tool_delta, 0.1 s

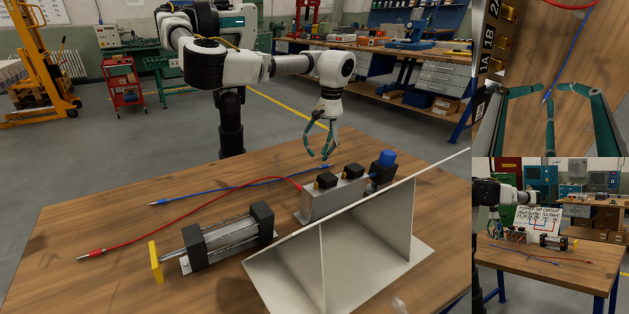R 276 423 672, 0 100 0, -26 0 97, 33, tips 0 -23 200, 20 11 199, -20 12 200. Base. Camera 496, -2 53 85, 100 4 0

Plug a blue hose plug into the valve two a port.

R484507514500500497499t500500500i500500500m500500500
